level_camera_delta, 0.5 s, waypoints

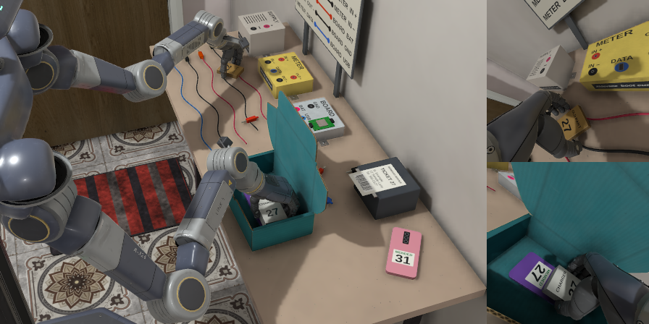R 64 1086 1009, -2 100 4, 94 0 35, 50, tips 15 12 124, 20 77 125, 5 76 125, -13 76 121, -28 75 109. L -42 1100 1622, -5 100 3, -48 0 -88, 66, tips 15 -6 124, 21 -87 126, 4 -88 126, -13 -88 121, -28 -90 109. Base. Camera 1118, 0 68 73, 100 0 0

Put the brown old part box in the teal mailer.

R500499499500500500487t500501500i500500500l501500500 L500503501500500500489t500494500i500504500m500505500r500505500l500505500 B500500500
